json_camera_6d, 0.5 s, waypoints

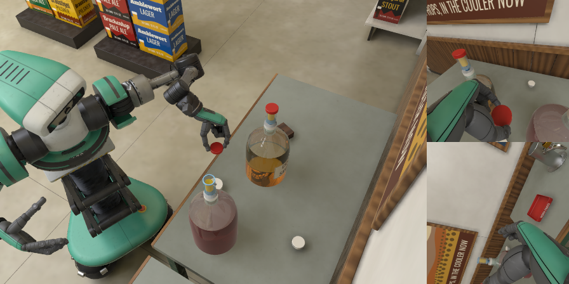R -414 203 923, 86 -50 11, 51 82 -25, 96, tips 15 -12 123, 21 106 124, 4 106 125, -13 107 122, -28 104 102. L 16 12 1177, 12 90 42, -98 18 -11, 26, tips 15 -14 125, 15 -68 125, 7 -44 68, -10 -41 61, -22 -40 55. Base. Camera 1252, -5 -61 -79
{"right": {"position": [-0.414, 0.203, 0.923], "rotation": [-0.036, -0.270, -0.962, 0.509, 0.824, -0.250], "gripper": 0.096, "thumb": [0.015, -0.012, 0.123], "index": [0.021, 0.106, 0.124], "middle": [0.004, 0.106, 0.125], "ring": [-0.013, 0.107, 0.122], "little": [-0.028, 0.104, 0.102]}, "left": {"position": [0.016, 0.012, 1.177], "rotation": [0.172, 0.394, -0.903, -0.978, 0.176, -0.110], "gripper": 0.026, "thumb": [0.015, -0.014, 0.125], "index": [0.015, -0.068, 0.125], "middle": [0.007, -0.044, 0.068], "ring": [-0.010, -0.041, 0.061], "little": [-0.022, -0.040, 0.055]}, "base": [0.000, 0.000, 0.000]}

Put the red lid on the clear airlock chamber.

{"right": {"position": [-0.415, 0.203, 0.923], "rotation": [-0.036, -0.270, -0.962, 0.509, 0.823, -0.250], "gripper": 0.096, "thumb": [0.015, -0.012, 0.123], "index": [0.021, 0.106, 0.124], "middle": [0.004, 0.106, 0.125], "ring": [-0.013, 0.107, 0.122], "little": [-0.028, 0.104, 0.102]}, "left": {"position": [-0.001, 0.050, 1.041], "rotation": [-0.145, 0.405, -0.903, -0.989, -0.074, 0.126], "gripper": 0.012, "thumb": [0.016, -0.020, 0.124], "index": [0.015, -0.062, 0.124], "middle": [0.007, -0.044, 0.068], "ring": [-0.010, -0.041, 0.061], "little": [-0.022, -0.040, 0.055]}, "base": [0.000, 0.000, 0.000]}
